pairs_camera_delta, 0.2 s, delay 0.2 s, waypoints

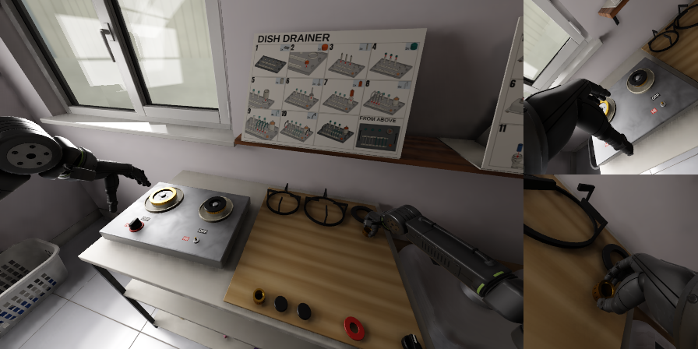R 420 217 683, 0 82 58, 24 -56 79, 29, tips 12 17 105, 20 59 105, 5 59 105, -8 34 51, -18 33 47. L -327 51 437, 0 83 56, -23 54 -81, 81, tips 13 10 103, 18 -89 104, 3 -90 105, -11 -90 102, -24 -88 86. Base. Camera 1373, 0 -83 -56

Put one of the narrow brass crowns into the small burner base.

R: position x=+1 y=-41 z=-28 rotation rx=+0.2 ry=+0.1 rz=+0.0 grip=-14 thumb thumb_x=+1 thumb_y=+11 thumb_z=-2 index index_x=-1 index_y=-6 index_z=-1 middle middle_x=+0 middle_y=-5 middle_z=-2 ring ring_x=+0 ring_y=+1 ring_z=-3 little little_x=+0 little_y=+2 little_z=-4 | L: position x=-1 y=+0 z=+0 rotation rx=+0.0 ry=+0.0 rz=+0.0 | base forward=+0 left=+0 turn_left=+0.0
